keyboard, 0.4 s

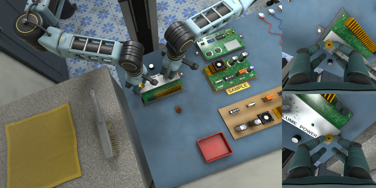R -101 607 265, -7 100 5, -54 0 -84, 17, tips 18 -17 131, 19 17 131, -19 15 131, -19 -15 131. L 40 607 314, -7 100 5, -53 0 -85, 19, tips 19 18 131, 19 -17 132, -19 -15 131, -19 16 131. Base. Camera 660, -14 93 33, 99 14 0

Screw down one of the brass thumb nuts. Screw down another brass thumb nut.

R> d11 w7 e42 x17 thumb 1 9 -3 index 0 -11 -4 middle 0 -11 -4 ring 0 11 -4 L> d11 w7 e42 x18 thumb 0 -8 -4 index 0 14 -7 middle 0 14 -7 ring 0 -14 -6
